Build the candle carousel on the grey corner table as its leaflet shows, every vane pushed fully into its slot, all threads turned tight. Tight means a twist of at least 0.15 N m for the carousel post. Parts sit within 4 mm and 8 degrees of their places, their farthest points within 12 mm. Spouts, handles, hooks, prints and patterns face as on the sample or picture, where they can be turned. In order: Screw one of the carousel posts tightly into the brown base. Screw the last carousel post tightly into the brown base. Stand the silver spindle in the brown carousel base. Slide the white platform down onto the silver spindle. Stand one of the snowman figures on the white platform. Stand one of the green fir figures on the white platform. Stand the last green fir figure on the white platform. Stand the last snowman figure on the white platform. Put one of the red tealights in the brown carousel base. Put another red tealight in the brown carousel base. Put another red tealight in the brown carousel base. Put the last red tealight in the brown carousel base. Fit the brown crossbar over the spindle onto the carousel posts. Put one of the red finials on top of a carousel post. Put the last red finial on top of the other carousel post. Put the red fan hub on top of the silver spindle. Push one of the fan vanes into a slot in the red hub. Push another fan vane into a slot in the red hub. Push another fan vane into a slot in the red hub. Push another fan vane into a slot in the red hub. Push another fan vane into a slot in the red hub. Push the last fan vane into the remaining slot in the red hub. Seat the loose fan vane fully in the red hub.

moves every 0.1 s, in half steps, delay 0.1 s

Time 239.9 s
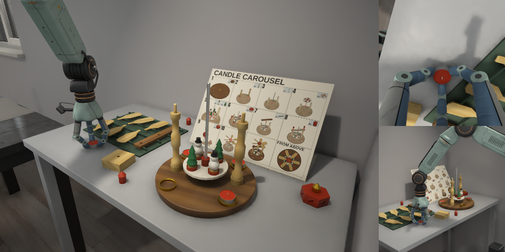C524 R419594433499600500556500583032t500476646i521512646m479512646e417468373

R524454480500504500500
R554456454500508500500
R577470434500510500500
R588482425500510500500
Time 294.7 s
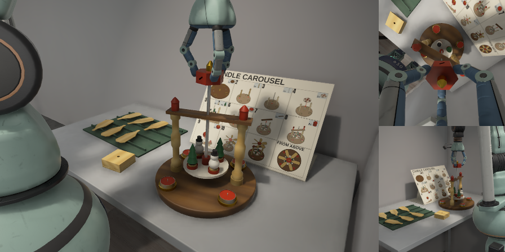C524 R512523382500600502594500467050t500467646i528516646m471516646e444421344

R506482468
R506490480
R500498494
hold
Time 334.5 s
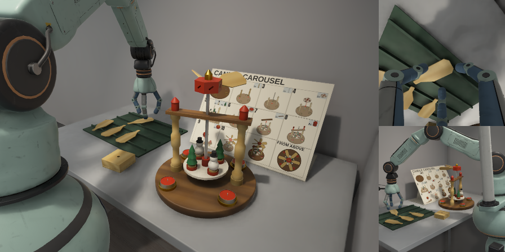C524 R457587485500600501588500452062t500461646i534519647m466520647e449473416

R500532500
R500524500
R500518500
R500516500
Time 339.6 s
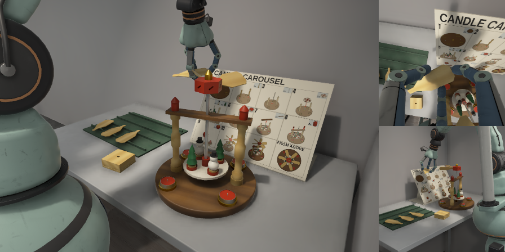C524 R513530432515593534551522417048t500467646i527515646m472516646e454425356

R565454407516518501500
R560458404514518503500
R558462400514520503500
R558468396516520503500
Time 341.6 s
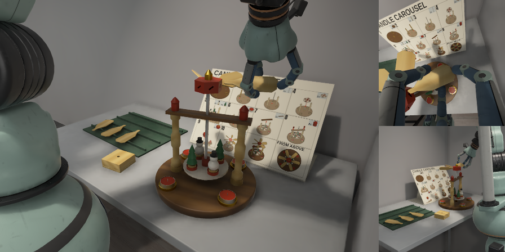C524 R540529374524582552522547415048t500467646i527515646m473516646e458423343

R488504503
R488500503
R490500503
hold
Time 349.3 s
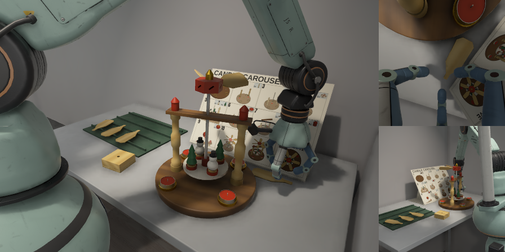C524 R562589382500600501562499579051t500466635i528517634m472517634e506463365

R500500500t500501499i500499500m500500499
Rt500501497i502501501m498501501
R500510500
R500526502
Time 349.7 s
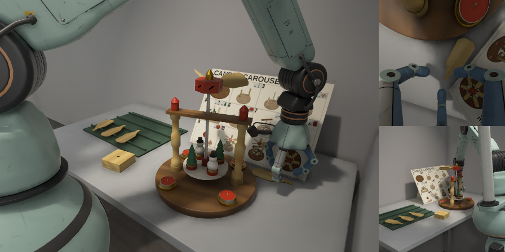C524 R562589382500600501562499579050t500467635i528516634m472516634e507463365

R500536504
R500534504
R498526502
R498520500
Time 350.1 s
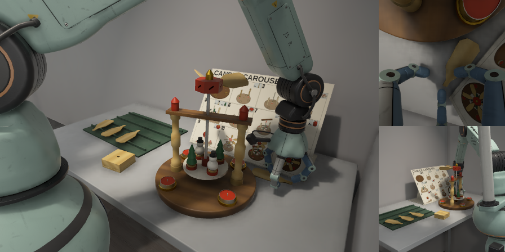C524 R562596383500600501562499579050t500467634i529516634m471516634e509468366

R500512500
hold
Rm499501501
Ri501501501
hold
Rm499502501
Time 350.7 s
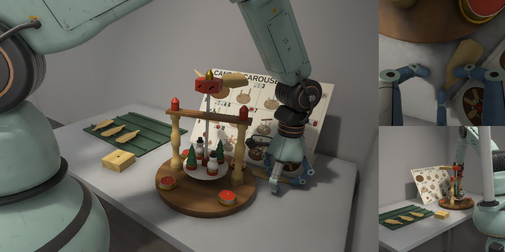C524 R562598383501600501562499579049t500467634i528516633m472516633e509469366

hold
Ri501502502
R500506496m498502502
R505504486i502502502
R512504477
R514504473i502501502
R514504473m499500500
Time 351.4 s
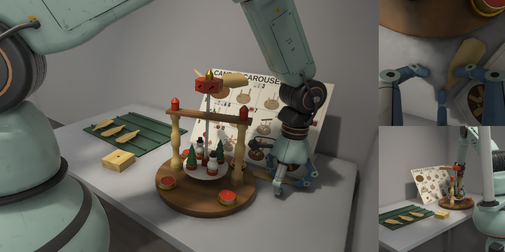C524 R564598379500600501562499579052t500467634i529517634m470518635e511469364

R516504473m501499499
R516502473
R514502473
R514504473
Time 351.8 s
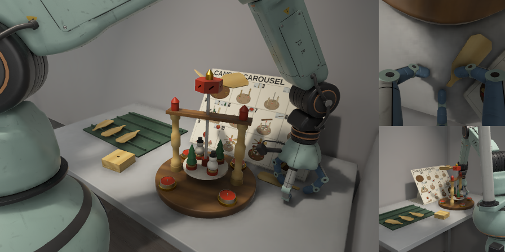C524 R568598373500600501562499579051t500467634i529517634m471517634e512470361

R514502471
R516502471i501500502
R516502473
R514502473i500500501
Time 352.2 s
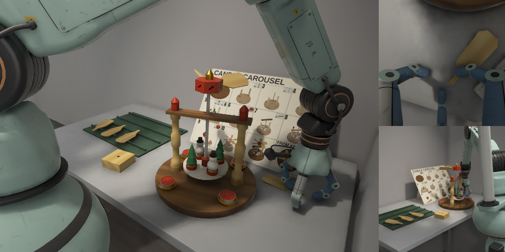C524 R571597367500600501562499579051t500467634i530517635m471517634e514471358

R514504473
R512504477
R507502488i500500501
Ri500500501
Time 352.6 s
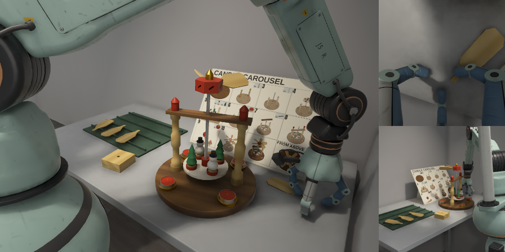C524 R573598363500600501562499579051t500467634i529517635m471517634e515472355

hold
hold
R498478502500494500500
R493458512498484500500
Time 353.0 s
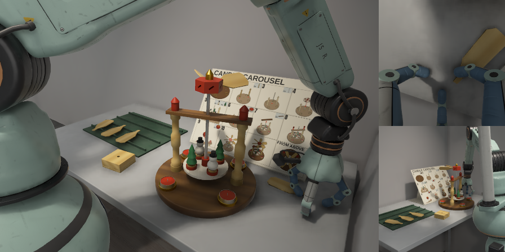C524 R573596363500600501560499580051t500467634i529517635m471517634e515470355

R479456540498460500500i500500499
R463464569498440500500
R453464583500444500500
R452468581500462502500
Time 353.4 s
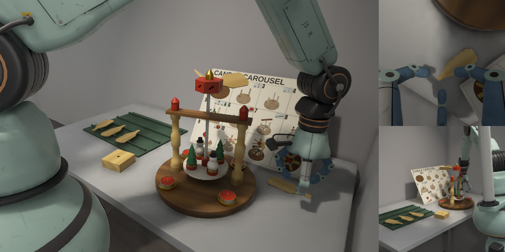C524 R566587376501600500529500596051t500467634i529517634m471517634e508462362

R466494554500482502500
R482520525
R496522506
hold
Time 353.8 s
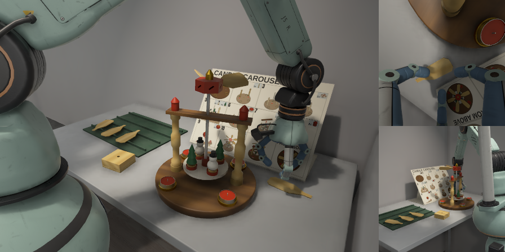C524 R561588383500600500521500598051t500467634i529517634m471517634e506462366

hold
hold
R500514500500498500500
R500528500
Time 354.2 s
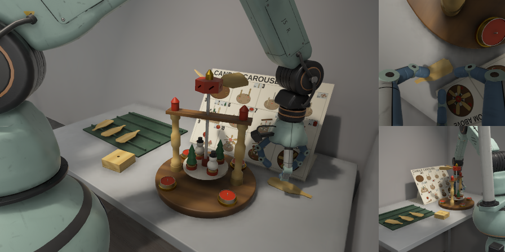C524 R561590383500600500520500598051t500467634i529517634m471517634e506463366

R502534500
R502536500
R500530500
R498522500500498500500
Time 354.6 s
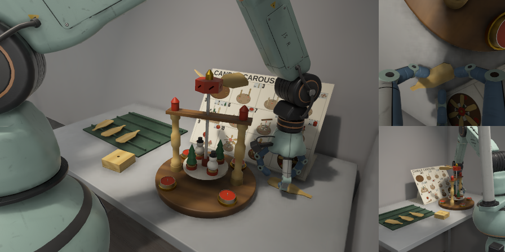C524 R562597383500600500520500598051t500467634i529517634m471517634e509468367

R500510500
R500504500
hold
hold
R500502500
R500504500
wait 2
Rt500505499i495497499m504497499
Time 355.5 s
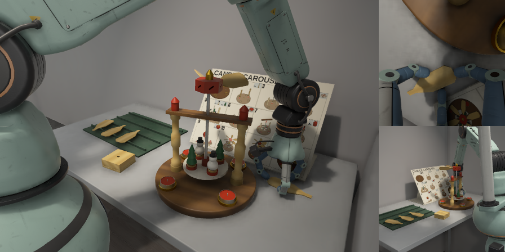C524 R562598383500600500519500598051t500467634i529517634m471517634e509469367

R500504500
hold
R500504500t500499500i500500499m501499500
Rt500502499i497499499m504497498
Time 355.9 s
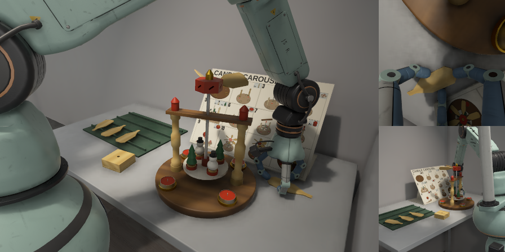C524 R562598383500600500519500598046t500469634i526515633m472516634e509469367

hold
Rt500504498i496498498m505497497
Ri497498498
hold
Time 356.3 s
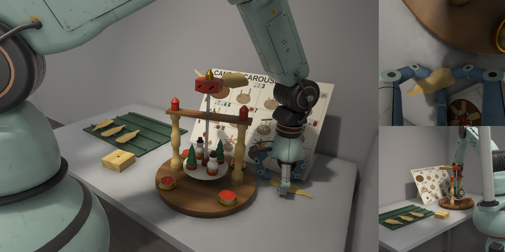C524 R562599383500600500519500598046t500468633i525515632m473516633e509469367

R500504500
hold
Rm504495498
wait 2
R500484500
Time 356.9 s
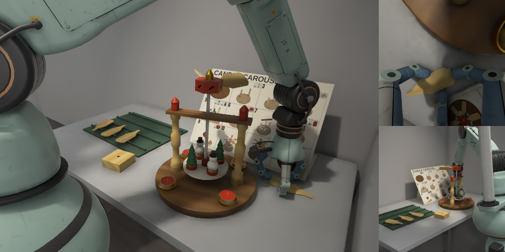C524 R562599383500600500519500598045t500468633i525514632m473517632e510469367

R500466500
R500458500
R498462500
R500478500
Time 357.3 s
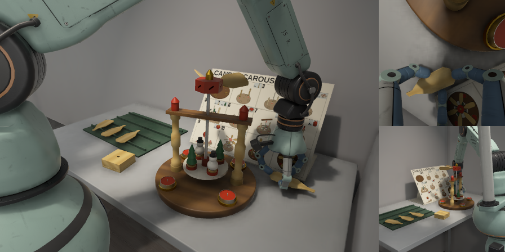C524 R561592383500600500519500598045t500468633i525514632m473517633e507464366

Rm503495498
hold
R500500500
R500498496502502500500
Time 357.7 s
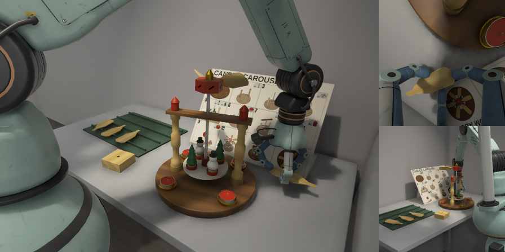C524 R561590383500600500519500598045t500468633i524514631m473516633e506464366

R503490482504516498500
R509480463506532496500
R513464439510550497500
R514452421514566497500
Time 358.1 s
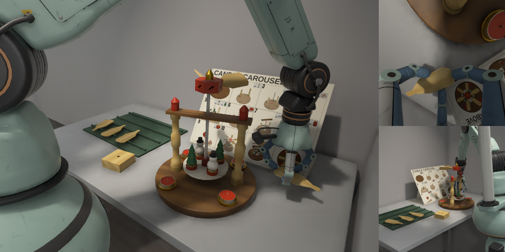C524 R563586376502600505541495591045t500468633i524514631m473516633e505459360

R511444415516574499500
R506438416518574501500
R502430422520574504500
R494424427520576506500
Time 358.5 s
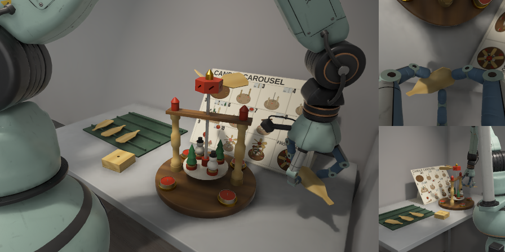C524 R565572358508598516583485554045t500468633i524514631m473516633e500448347

R483418440521576508500
R471414456521574510500
R462408475523574512500
R454408492525572514500
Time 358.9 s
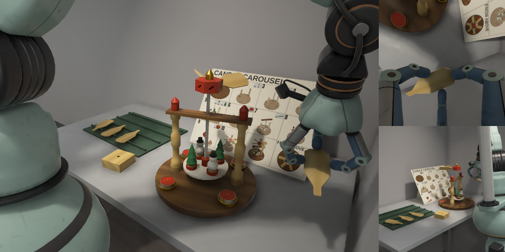C524 R559553348514595527599486498045t500468633i524514631m473516633e487436340

R451412510525570516500
R452414524527570518500
R455418539529568520500
R460422551528568522500
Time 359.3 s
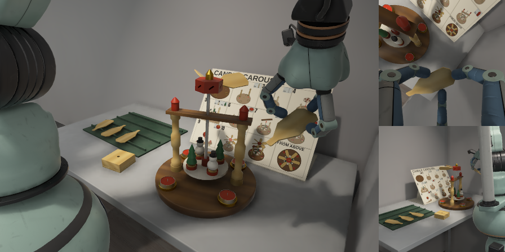C524 R549534353519591537584504446045t500468633i524514631m473516633e468426340

R469430566528568524500
R476438578532568527500
R485452585532564529500
R494466584530560528500
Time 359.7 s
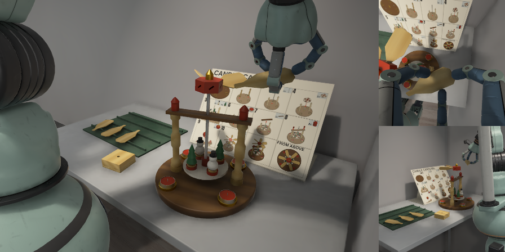C524 R543520370523585547545533417045t500468633i524514631m473516633e455423343

R499490564524546522500
R501506542519532516500
R500510520510516507500
R500504506
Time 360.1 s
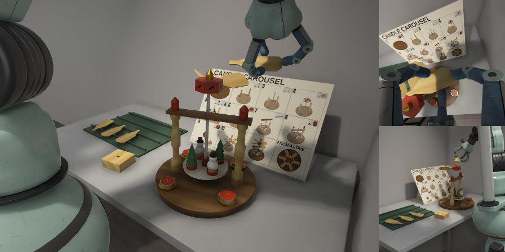C524 R543520380525582552518548414045t500468633i524514631m473516633e454423344

R500500500502500500500
hold
hold
R497518490
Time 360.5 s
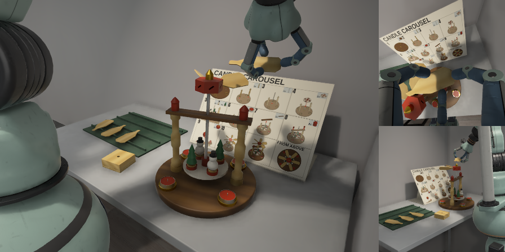C524 R543520380525581552518549415045t500468633i524514631m473516633e454423344

R492534477498500500500
R490546469496500502500
R489548467i498498498m503495499
R484538479498500502500
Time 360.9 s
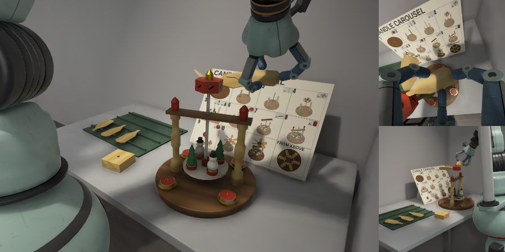C524 R541529374525582551518548414045t500468633i524514631m473516633e458423344

R483522491498500502500
R484508501
R488502503
R490500505
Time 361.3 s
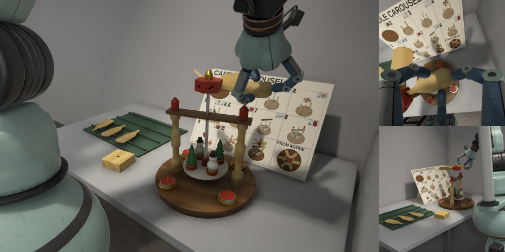C524 R538532374524583550518547414045t500468633i524513630m472516633e458423344

R490500505
hold
hold
hold
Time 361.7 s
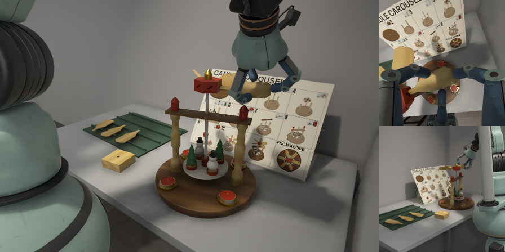C524 R537532374524583550517547414047t500468633i526514631m473517633e457423344

R502500498
R508500497
R508500499502496504500
R504500500501494508500
R498500500501494508500
